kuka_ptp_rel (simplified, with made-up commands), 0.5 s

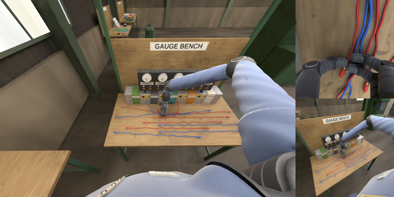R joints 85 38 -122 96 -52 -6 -28, 723 -253 4, 1 5 -100, -99 11 0, 2, tips 0 -6 158, 15 23 157, -15 14 159. Torso joints 919. Base. Camera 136 -18 884, 67 -9 -73, -14 -99 0

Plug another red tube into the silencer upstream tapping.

PTP_REL {A1 0.49, A2 0.51, A3 0.09, A4 0.33, A5 -0.36, A6 0.26, A7 -0.19}
GRIP(0.0)
SET_thumb({thumb_x 0.0, thumb_y 2.2, thumb_z -1.1})
SET_index({index_x 0.0, index_y -2.0, index_z 0.0})
SET_middle({middle_x 0.0, middle_y -2.0, middle_z 0.0})
